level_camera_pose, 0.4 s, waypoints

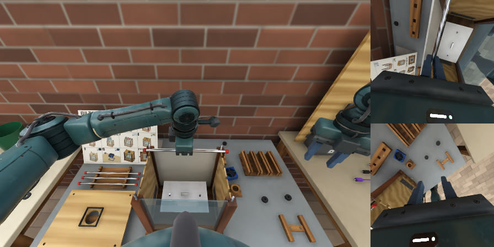R 389 354 260, 0 100 0, 88 0 -48, 44. L -2 390 324, 0 98 20, -2 20 -98, 7. Base. Head 0 40. Camera 712, 0 64 77, 100 0 0
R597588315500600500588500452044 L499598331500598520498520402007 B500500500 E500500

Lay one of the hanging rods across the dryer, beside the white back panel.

L499602331500598522499522402000
